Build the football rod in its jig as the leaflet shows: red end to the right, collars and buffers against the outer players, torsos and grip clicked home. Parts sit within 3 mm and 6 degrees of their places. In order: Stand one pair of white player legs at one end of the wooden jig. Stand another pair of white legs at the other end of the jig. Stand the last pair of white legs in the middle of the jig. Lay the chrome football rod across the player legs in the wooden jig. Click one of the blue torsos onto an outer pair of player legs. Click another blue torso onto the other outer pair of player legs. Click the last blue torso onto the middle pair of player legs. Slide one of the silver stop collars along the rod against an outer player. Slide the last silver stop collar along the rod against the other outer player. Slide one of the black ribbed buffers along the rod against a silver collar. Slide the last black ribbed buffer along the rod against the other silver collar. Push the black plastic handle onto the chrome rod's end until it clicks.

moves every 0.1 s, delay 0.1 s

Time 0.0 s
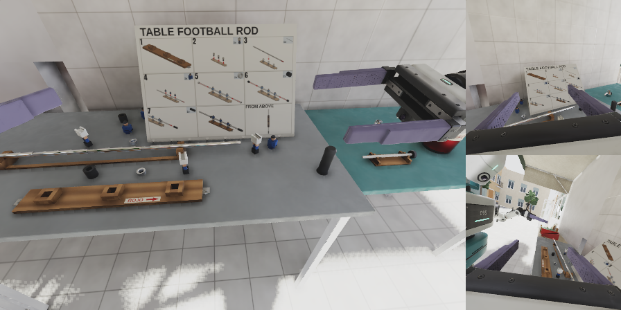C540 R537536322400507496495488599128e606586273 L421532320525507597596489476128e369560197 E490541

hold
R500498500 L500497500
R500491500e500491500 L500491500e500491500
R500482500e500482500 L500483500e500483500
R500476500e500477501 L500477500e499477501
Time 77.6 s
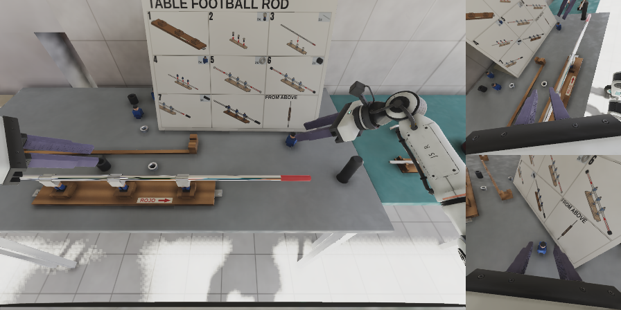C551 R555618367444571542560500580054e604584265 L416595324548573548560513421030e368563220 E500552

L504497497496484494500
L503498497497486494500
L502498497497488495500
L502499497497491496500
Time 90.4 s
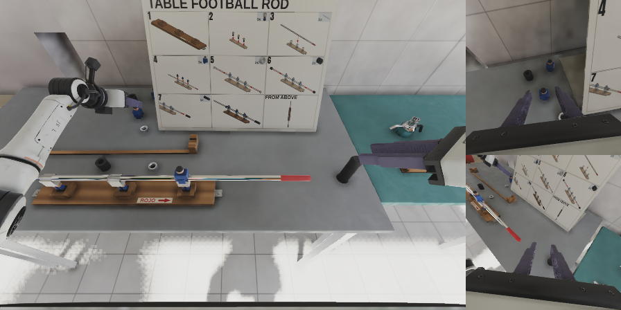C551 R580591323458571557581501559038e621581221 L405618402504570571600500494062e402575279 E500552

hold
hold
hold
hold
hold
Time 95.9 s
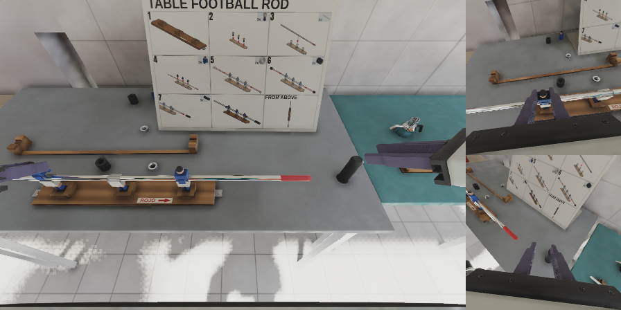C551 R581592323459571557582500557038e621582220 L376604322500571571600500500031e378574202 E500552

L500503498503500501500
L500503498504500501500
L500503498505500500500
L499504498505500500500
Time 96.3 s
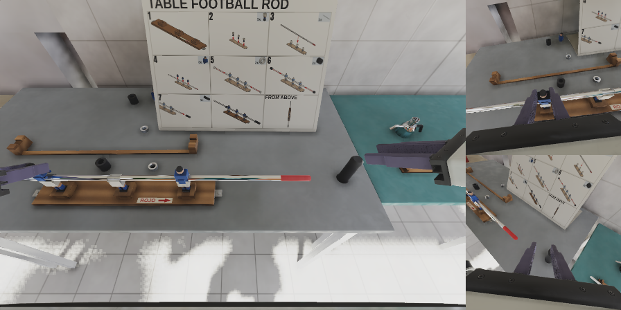C551 R581592323459571557582500557038e621582220 L376605322499567574600500500031e382577198 E500552

L499503498504500500500
L500503498503500500500
L500503499
L500502501
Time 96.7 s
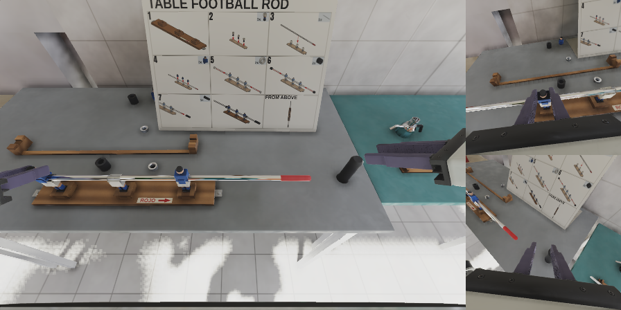C551 R581592323459571557582500557038e621582221 L376607321499563578600500500031e385579195 E500552

L500501503
L500501503496500500500
L500502503491500500500
L500503503489500500500
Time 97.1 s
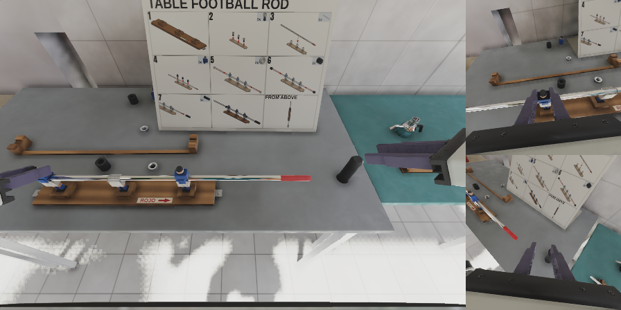C551 R581592323459571557582500557038e621582221 L376608322499566575600500500031e381577199 E500552

L500503501493500500500
L500503500
L500505500
L500506500
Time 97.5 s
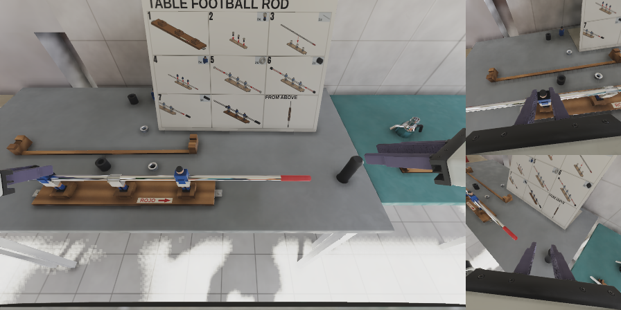C551 R581592323459571557582500557038e621582221 L376609323499572570600500500031e378575202 E500552

L500509499
L500511499
L500513499
L500515499
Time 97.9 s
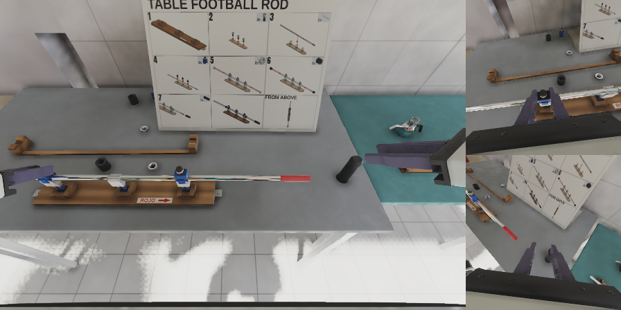C551 R581592323459571558582500557038e620582221 L376609323499571571600501500031e379575202 E500552

L500516499
L500517499
hold
L500515499
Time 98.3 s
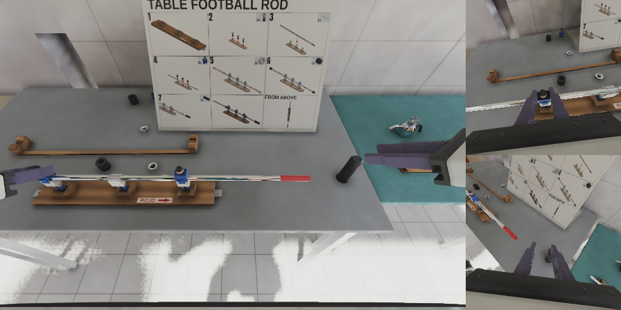C551 R581592323459571558582500557038e620582221 L376609323499570571600501500031e379576202 E500552

L500513499
L500511499
L500509499
L500506499
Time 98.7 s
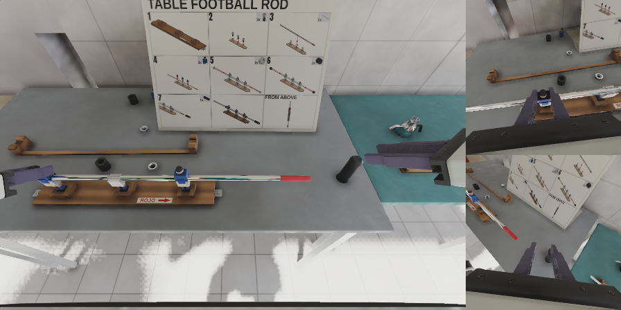C551 R581592323459571558582501557038e620582221 L376609323499571571600501500031e379575202 E500552

L500504499
L500502499
L500501499
hold
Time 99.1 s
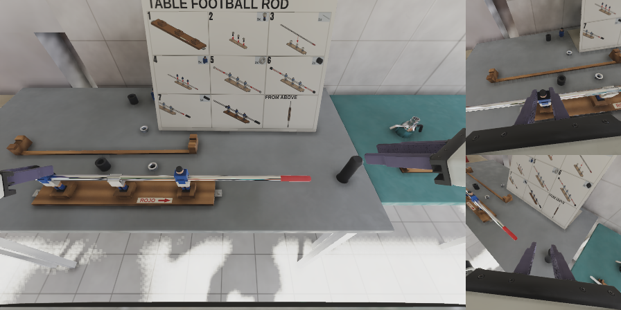C551 R581592323459571557582500557038e621582221 L376609323499571570600501500031e379575202 E500552

hold
L500501499499500500515
hold
hold
hold
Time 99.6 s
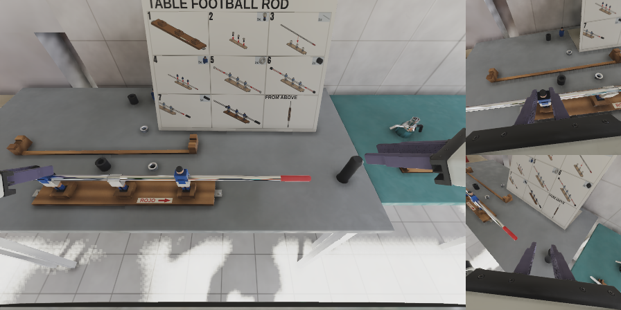C551 R581592323459571557582500557038e621582221 L376609322499572570600500500046e379575202 E500552

hold
hold
L500498499
L500494498
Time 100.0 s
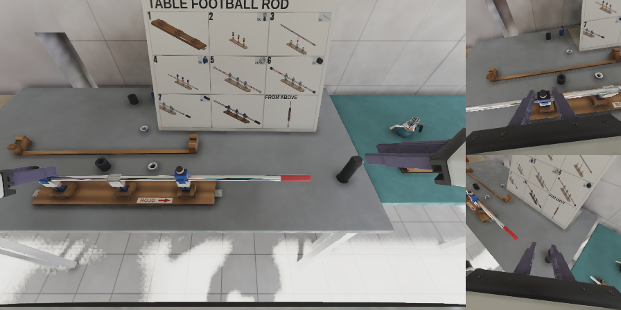C551 R581592323459571557582500557038e621582221 L376609322499572569600500500046e379575202 E500552

L500490496
L500485494
L499483497501501500500
L498487504
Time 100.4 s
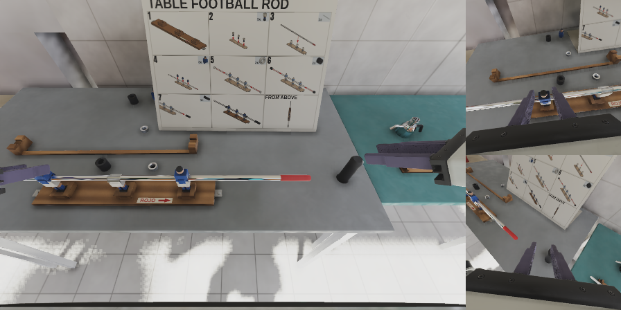C551 R581592323459571557582500557038e621582221 L376603320500572570600501500046e378574201 E500552

L495495516502502500500
L493504530504503500500
L492511536505503499500
L492514536504502499500e490494524
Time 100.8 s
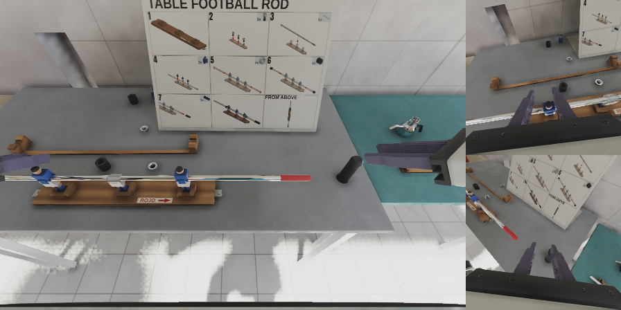C551 R581592323459571557582500557038e621582220 L373604332503568573600500496046e375572209 E500552

L493512530504502500500
L495508521
L498505512502501500500
hold
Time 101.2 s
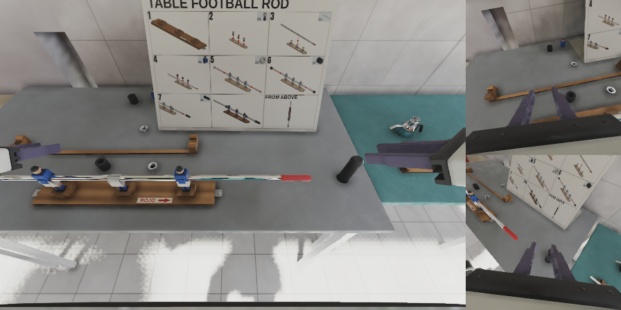C551 R581592323459571557582500557038e621582221 L371607342505566575600500494046e372570216 E500552

hold
hold
B504500496
B515500483
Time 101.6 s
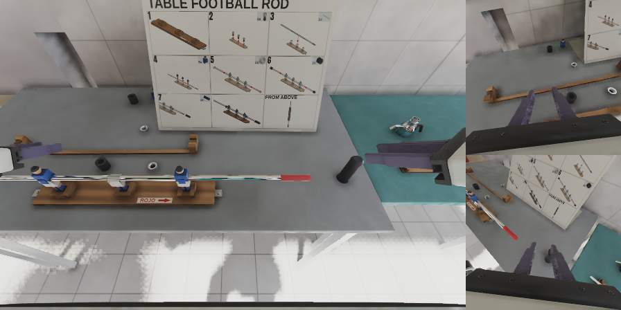C551 R581591323459571558582500557038e621582221 L371608342505565576600500494046e373571216 E500552

B531499467
R501502502 L501501504 B544498453
B552497445
R501500500 L501500502 B552497444
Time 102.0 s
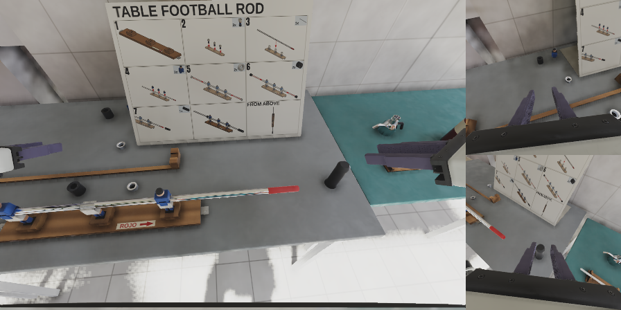C551 R582592323460571558582500557038e621582220 L371608342505565576600500494046e373571216 E500552

L501500500 B547498450
B536499461
B521500477
R499499499 L499499497
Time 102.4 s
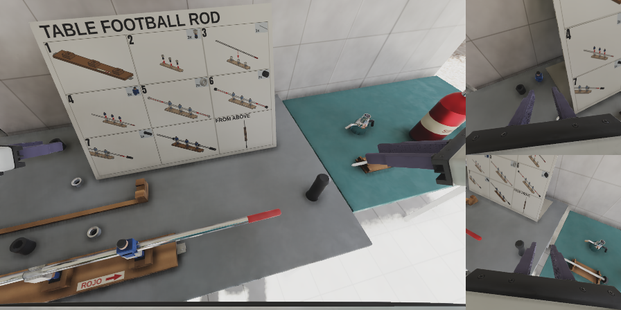C552 R582592323459571557582501557038e621582220 L371608342505566575600500494046e372570216 E500552

L498498496
hold
hold
R500501501
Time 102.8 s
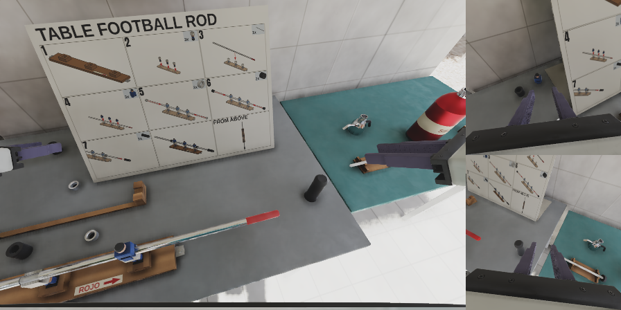C551 R582592323459571557582500557038e621582221 L371608342505565576600500494046e372571216 E500552

hold
L500500500
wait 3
L499502504501500500516
L498504510
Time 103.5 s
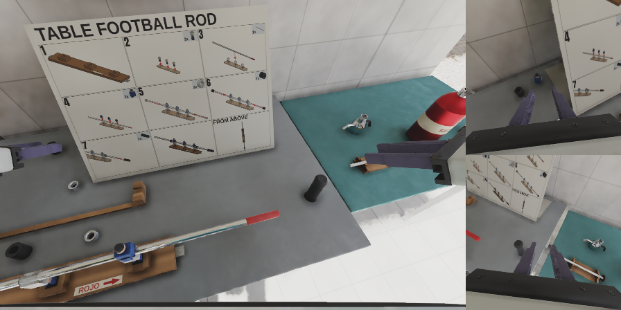C551 R581592323459571557582500557038e621582221 L371608342505565576600500494046e373571216 E500552

L497507519502501500500
L496510526503501500500
L495512531504501499500
L494513535504501499500
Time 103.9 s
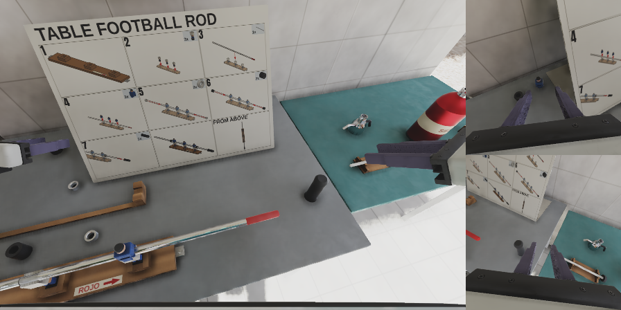C551 R581592323459571557582500557038e621582221 L369611351506562578600500492062e373572226 E500552

L494513534504501500500
L496511529503501500500
L497508520503501500500
L498505512
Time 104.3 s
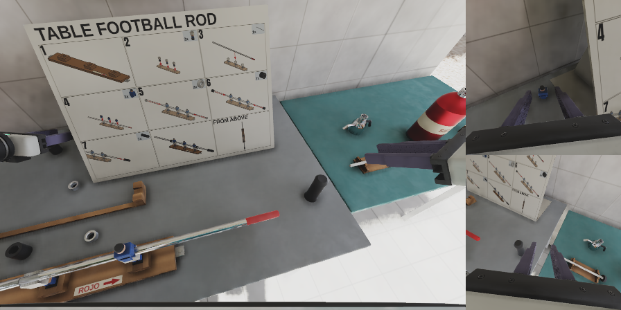C551 R581592323459571557582500557038e621582221 L367616365508558581600500490062e377577237 E500552

L499503506
hold
hold
hold
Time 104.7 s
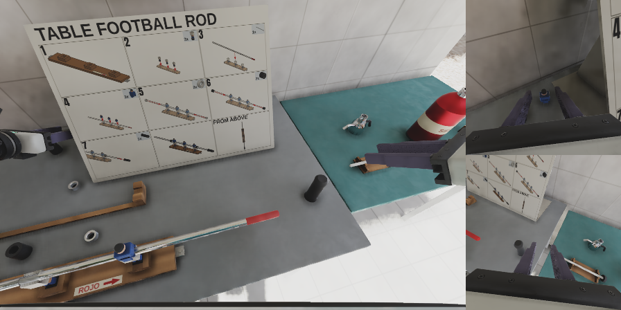C551 R581592323459571557582500557038e621582221 L367618367508557581600500490062e378578239 E500552

hold
hold
hold
L500500499
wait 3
L500505503
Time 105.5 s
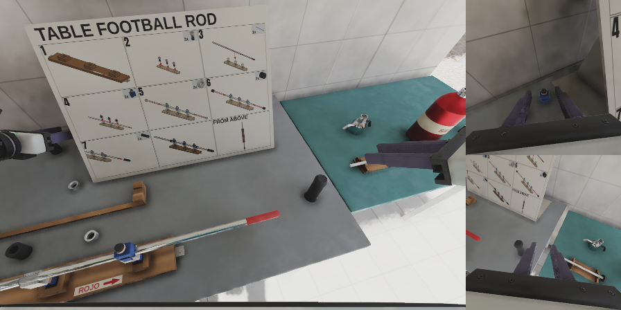C551 R581592323459571557582500557038e621582221 L367618367508557581600500490062e377578239 E500552

L500510506500501500500
L501516510
L501519513500501500500
L502518513
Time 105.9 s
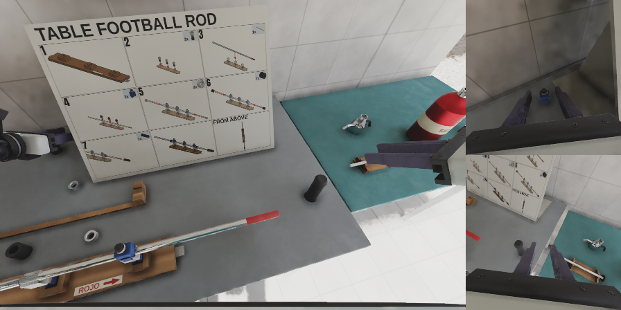C551 R581592323459571557582500557038e621582221 L367623370509558581599500489062e381580244 E500552

L501514511
L501510508
L501506505
hold
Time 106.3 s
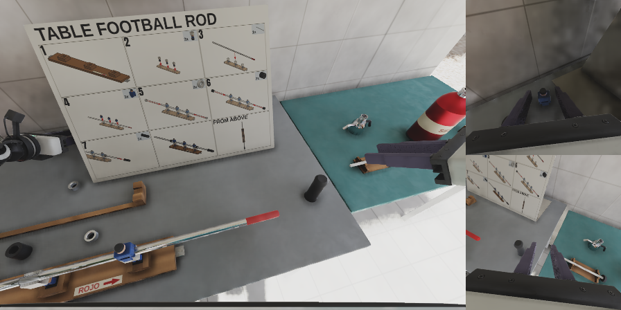C551 R581592323459571557582500557038e621582221 L367629375509557581599500489062e384582249 E500552

hold
hold
L499500500500500500460
L499500500500500500460
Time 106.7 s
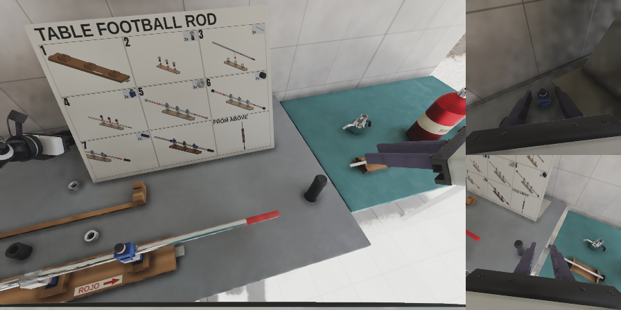C551 R581592323459571557582500557038e621582221 L367629375509558581599500489062e384582249 E500552

L500500500501500500460
hold
hold
L500500500500500500460
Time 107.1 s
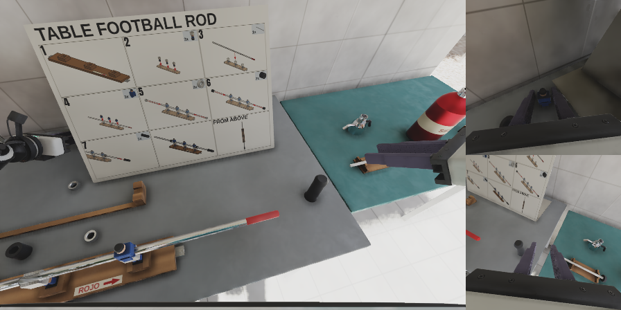C551 R581592323459571557582500557038e621582221 L367629375509557582599500489031e384582249 E500552

L500500500499500500490
L500500500499500500490
L500499500500500500490
L500496500
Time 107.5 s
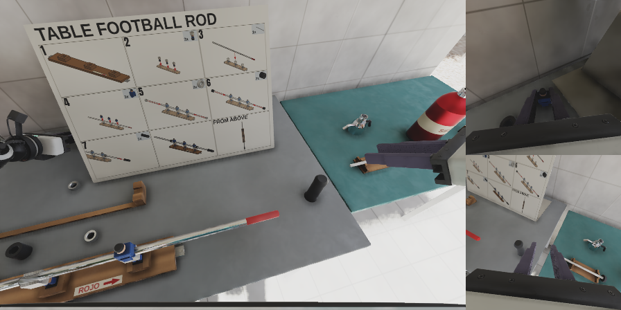C551 R581592323459571557582500557038e621582221 L367629375509557581599500489031e384582249 E500552

L499491499
L496484496
L493477493500501500500
L488470489500502500500
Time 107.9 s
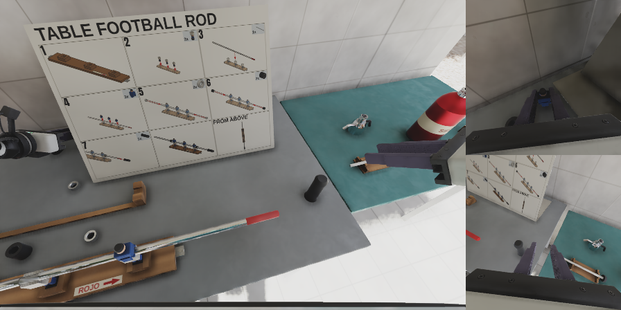C551 R581592323459571557582500557038e621582221 L366622373509557581599500488031e381579247 E500552

L484465485499503500500e485485488
L484467478499504500500e485485483
L487472472499505500500
L494479465499507500500
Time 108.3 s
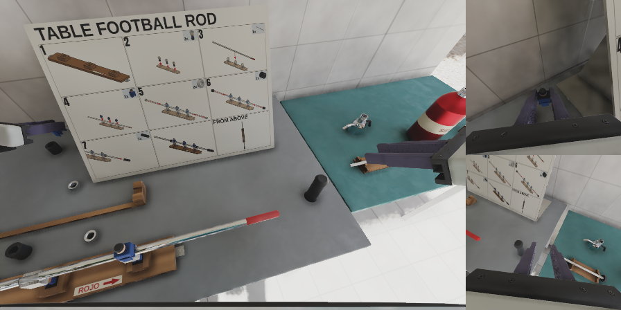C551 R581591323459571557582500557038e621582221 L359608364514558580599500483031e374572239 E500552

L502487460499509500500
L511494458498510500500e495495465
L519498458498510500500
L527500465498509500500
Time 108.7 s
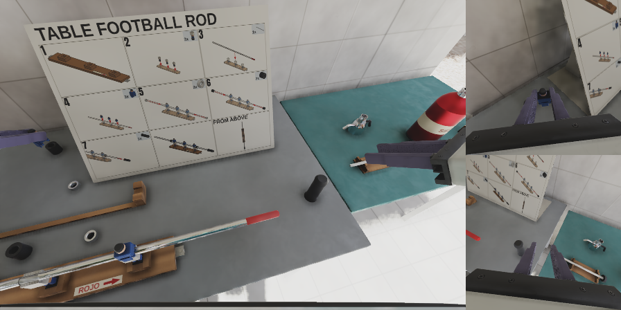C551 R581592323459571557582500557038e621582221 L363604346524560576595501470031e371569223 E500552

L534499475498508500500
L541497486499507500500
L547496494499506500500
L551496498499506500500
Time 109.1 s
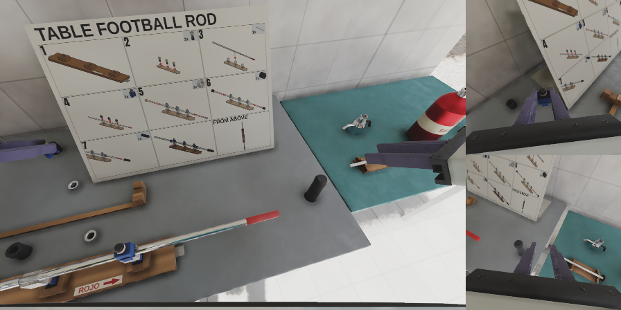C551 R581592323459571557582500557038e621582221 L381603338531562572592501460031e372569216 E500552

L552496499499505500500
L551495499499505500500
L551494499499505500500
L552494500500505500500
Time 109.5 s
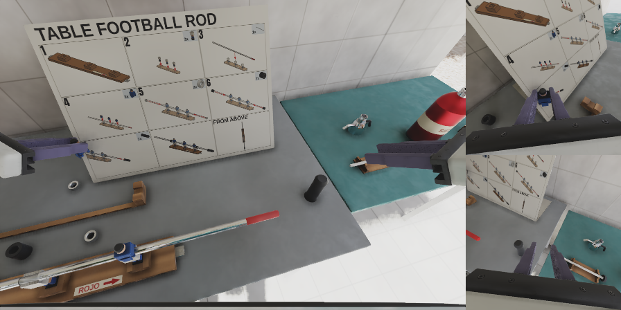C551 R581592323459571557582500557038e621582221 L404601338536563569588501453031e370567218 E500552

L552494500500505500500
L551494500499505499500e498499519
L551494500499506499500e501504523
L552494500499506500500e505510525
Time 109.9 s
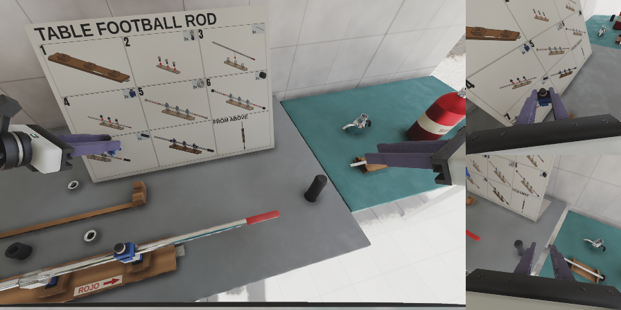C551 R581591323459571557582500557038e621582221 L427598338541564565585500447031e370566226 E500552

L552494499499505500500
L551495499500505500500
L550495500500505500500
L546495500499504500500
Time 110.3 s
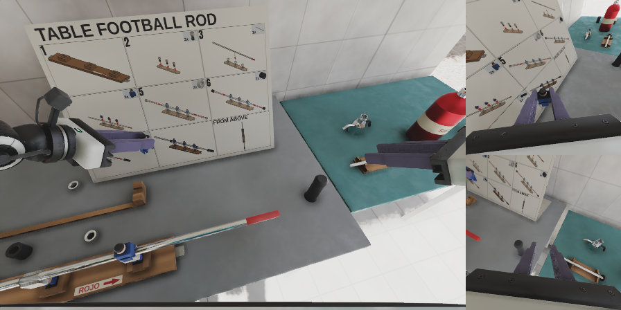C551 R581592323460571557582500557038e621582221 L450596338545565561580500441031e376575240 E500552

L538495499499504500500
L527497499
L517498499500502500500
L508499500
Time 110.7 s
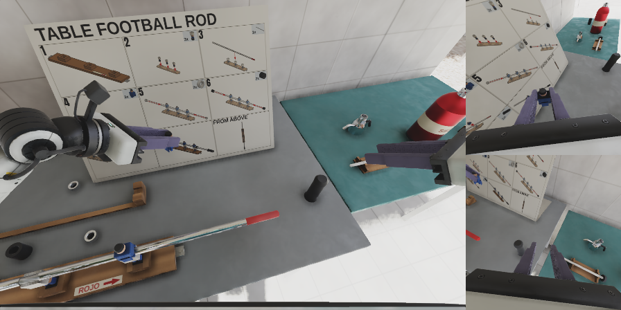C551 R581592323459571557582500557038e621582221 L462594338547566559578500437031e383580249 E500552

hold
L500500500
hold
B499500501
B494500508
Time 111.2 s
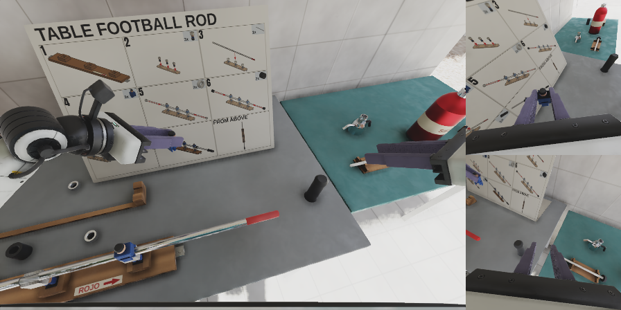C551 R581592323459571557582500557038e621582220 L463594338548566559578500437031e383581249 E500552

B486500521
R499499499 B475499535
L499499498 B466498548
R499499499 L499499498 B459498558
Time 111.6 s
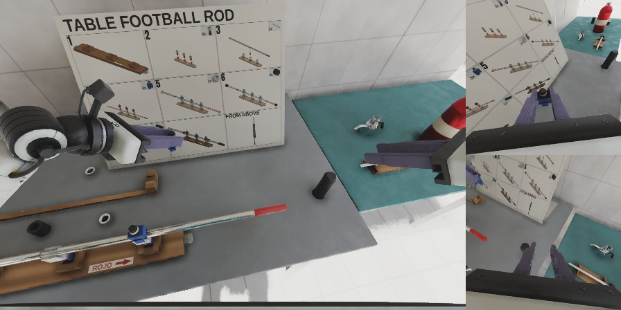C552 R581592323459571557582501557038e621582220 L463594338548566558578500437031e383580249 E500552

B454498566
B451497570
B451497570
R501500500 L500500500 B453497567
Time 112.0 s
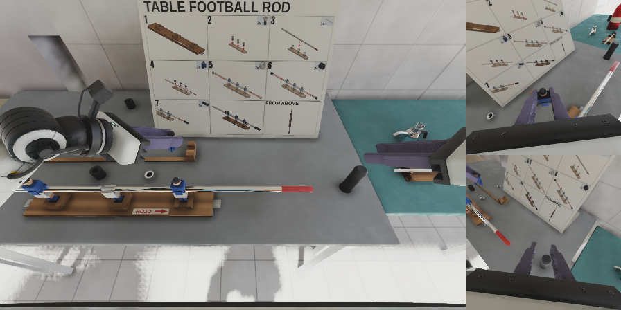C551 R581592323459571557582500557038e621582221 L463594338548565559578500437031e383580249 E500552

B458497562
B464498553
L501500501 B472499541
B481499528
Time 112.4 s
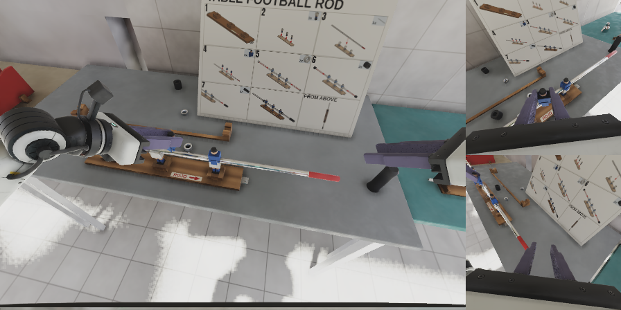C551 R581592323460571558582500557038e621582221 L463594338548565559578500437031e383580249 E500552

R501501500 L502501501 B491499514
R502501500 B498500508
B501500515
R499500501 B501500529
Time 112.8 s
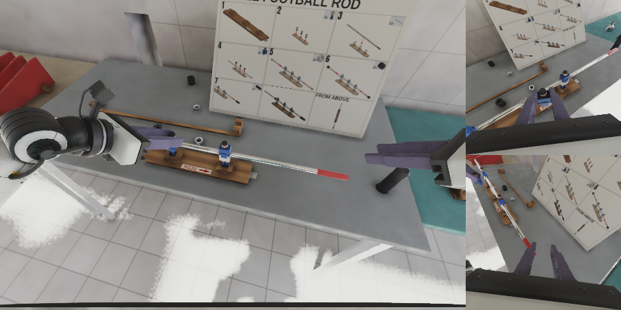C551 R581592323459571557582501557038e621582220 L463594338547566559578500437031e383581249 E500552

B500500543
L499500500 B499501555
B499500564
R499500500 L499500500 B500500569
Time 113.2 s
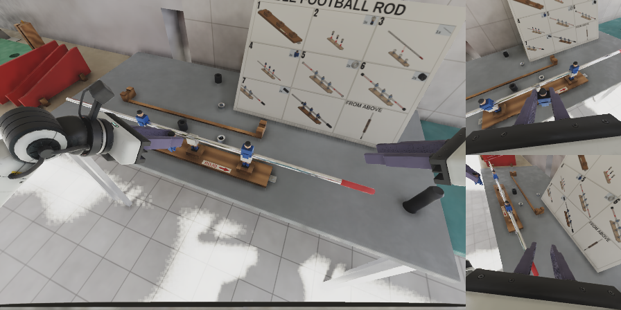C551 R581592323459571557582500557038e621582221 L463594338548566559578500437031e383581249 E500552

B500500571
L500500500 B500500570
R499499500 B500500566
R500499500 B500500559
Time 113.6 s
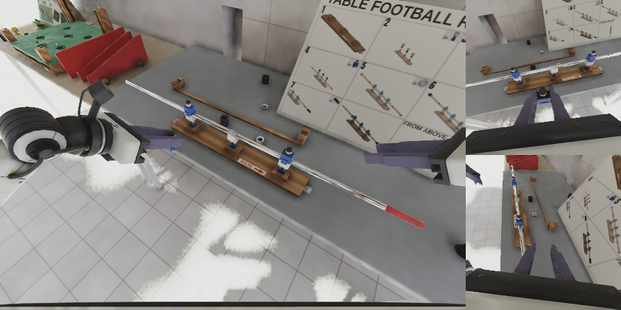C551 R581592323459571557582500557038e621582221 L463594338548565559578500437031e383580249 E500552

B500500549
B500500538
R501500499 B500500525
L501500500 B500500510
